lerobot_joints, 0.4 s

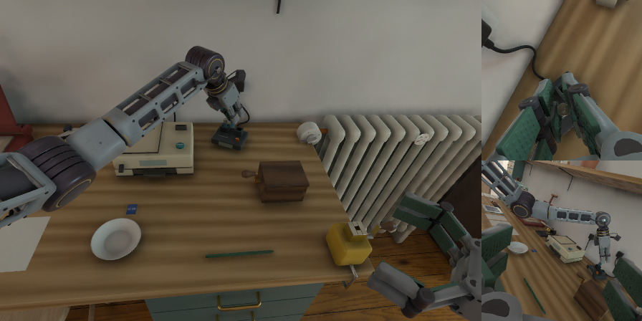R joints 19 31 -12 109 -66 75 -64, 512 -82 300, -4 100 -7, 100 4 8, 112. L joints 48 28 -18 64 -145 73 -3, 813 411 126, 53 -4 -84, -8 -100 0, 13. Torso joints 335. Camera 219 -31 603, 61 41 -67, 61 -78 8
{"right_j1.pos": 19.4, "right_j2.pos": 30.8, "right_j3.pos": -11.7, "right_j4.pos": 108.9, "right_j5.pos": -65.5, "right_j6.pos": 74.6, "right_j7.pos": -64.0, "right_grip.pos": 100, "left_j1.pos": 47.6, "left_j2.pos": 28.3, "left_j3.pos": -17.8, "left_j4.pos": 63.6, "left_j5.pos": -145.0, "left_j6.pos": 73.4, "left_j7.pos": -2.6, "left_grip.pos": 11, "t1.pos": 335.1}

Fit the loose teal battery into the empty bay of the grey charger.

{"right_j1.pos": 19.3, "right_j2.pos": 30.8, "right_j3.pos": -11.7, "right_j4.pos": 109.0, "right_j5.pos": -65.5, "right_j6.pos": 74.6, "right_j7.pos": -64.0, "right_grip.pos": 100, "left_j1.pos": 54.3, "left_j2.pos": 25.4, "left_j3.pos": -22.2, "left_j4.pos": 50.7, "left_j5.pos": -144.2, "left_j6.pos": 67.1, "left_j7.pos": -5.2, "left_grip.pos": 0, "t1.pos": 335.2}
